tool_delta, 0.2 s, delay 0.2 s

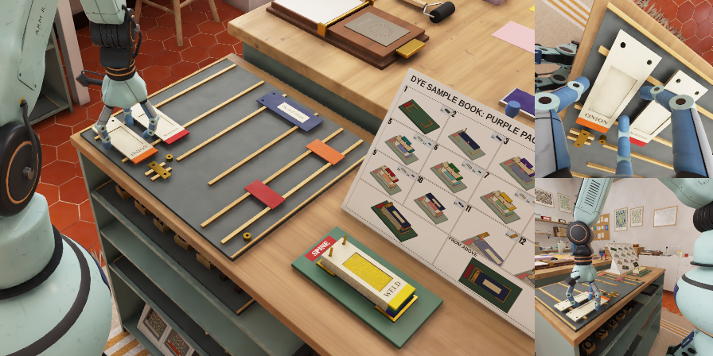R -269 850 1014, 0 100 1, 69 0 72, 71, tips 0 -62 146, 29 17 147, -30 17 146. Base. Camera 880, 2 70 72, 100 -3 0

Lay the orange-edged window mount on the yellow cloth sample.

R500500506500500500501i500500500m500500500 B500500500
